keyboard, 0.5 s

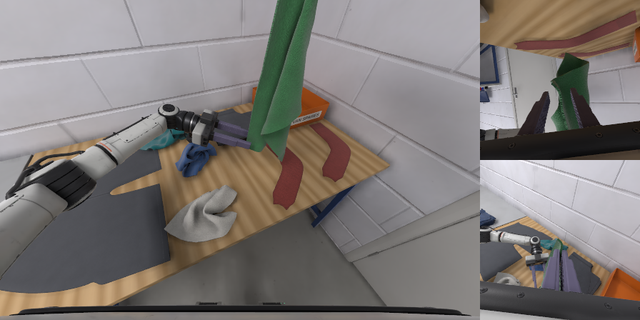R 119 -12 416, -75 51 42, 48 0 88, 4. L 25 348 405, 96 24 -14, 15 0 99, 44. Base. Head 0 48. Camera 1326, 0 74 67, 100 0 0

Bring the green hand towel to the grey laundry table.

R> x4 L> d5 f1 s1
